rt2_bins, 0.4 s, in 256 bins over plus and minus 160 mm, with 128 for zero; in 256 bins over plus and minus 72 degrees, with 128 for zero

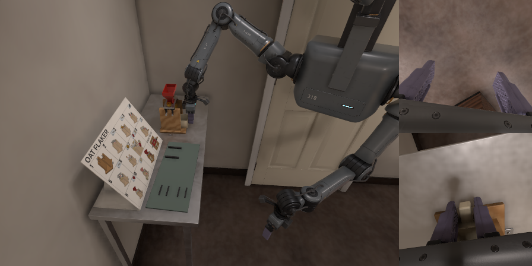R 217 -624 903, 0 -1 -100, 86 51 0, 28. L 461 -10 715, 2 -4 -100, -95 30 -3, 94. Base. Camera 1033 -8 1623, -64 -44 -63, -57 82 0

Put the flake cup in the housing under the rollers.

0 127 131 150 123 125 128 168 128 128 128 128 128 128 0 128 128 128
